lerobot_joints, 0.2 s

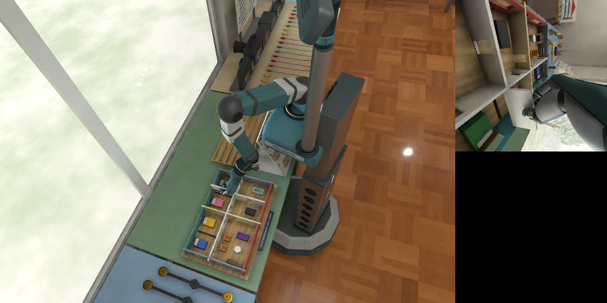R joints -66 65 131 -65 -61, 249 378 894, 65 17 -74, -35 93 -10, 0, tips 15 40 124, 21 55 126, 4 55 125. Torso joints 828. Base. Camera -292 840 2203, 41 -41 -82, -82 -56 -12
{"j1.pos": -66.4, "j2.pos": 64.7, "j3.pos": 130.8, "j4.pos": -64.9, "j5.pos": -60.6, "grip.pos": 0, "thumb_x.pos": 14.6, "thumb_y.pos": 39.6, "thumb_z.pos": 123.6, "index_x.pos": 20.8, "index_y.pos": 54.8, "index_z.pos": 126.2, "middle_x.pos": 3.8, "middle_y.pos": 55.0, "middle_z.pos": 125.4, "t1.pos": 827.8, "forward.pos": 0.0, "left.pos": 0.0, "turn_left.pos": 0.0}

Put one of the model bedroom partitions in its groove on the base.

{"j1.pos": -66.3, "j2.pos": 65.7, "j3.pos": 130.2, "j4.pos": -65.3, "j5.pos": -60.7, "grip.pos": 0, "thumb_x.pos": 17.8, "thumb_y.pos": 60.7, "thumb_z.pos": 114.8, "index_x.pos": 19.9, "index_y.pos": 41.4, "index_z.pos": 120.9, "middle_x.pos": 4.4, "middle_y.pos": 47.0, "middle_z.pos": 121.6, "t1.pos": 827.8, "forward.pos": 0.3, "left.pos": 0.0, "turn_left.pos": 0.0}
